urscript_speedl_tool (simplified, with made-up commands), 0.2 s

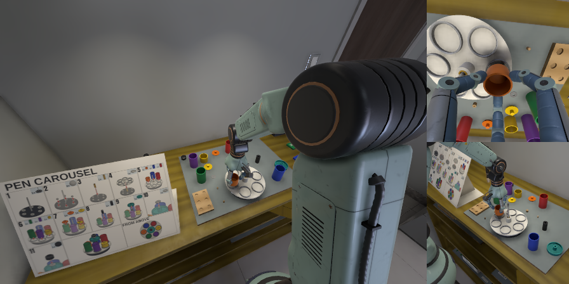R 96 543 418, 0 100 0, -100 0 6, 43, tips 0 -29 146, 26 15 146, -26 15 146. Base. Camera 649, 0 62 78, 100 0 0

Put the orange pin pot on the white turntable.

speedl(in_tool([0.000, 0.000, 0.036, 0.00, 0.00, 0.00]), a=5)
rq_move(204)
set_thumb([0.000, 0.000, 0.000])
set_index([0.000, 0.000, 0.000])
set_middle([0.000, 0.000, 0.000])
set_base([0.000, 0.000, 0.00])
